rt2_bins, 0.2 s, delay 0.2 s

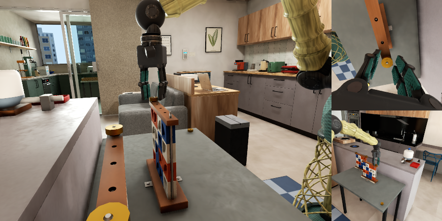R 841 -408 259, 0 0 -100, 63 -78 0, 42. Base. Camera 1145 106 350, -55 -80 -24, -82 57 -3

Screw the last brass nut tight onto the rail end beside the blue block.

0 111 114 133 130 128 170 159 128 128 128
